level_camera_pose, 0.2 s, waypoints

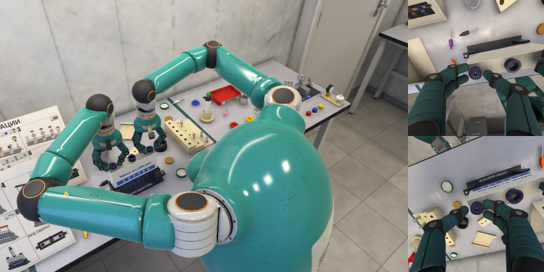R -159 753 758, 0 100 0, -93 0 -37, 26, tips 0 -22 146, 12 20 147, -12 21 147. L -271 752 672, -1 100 -1, 93 1 38, 26, tips 0 22 146, 12 -21 147, -12 -21 146. Base. Camera 924, 3 67 74, 100 -4 0
R460688439500600500407500463026t500500500i500500500m500500500 L432688418499600499593501538026t500500500i500500500m500500500 B500500500

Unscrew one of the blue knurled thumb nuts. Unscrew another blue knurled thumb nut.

R460688439500600501401500511026 L432688418500600499600500490025t500499500
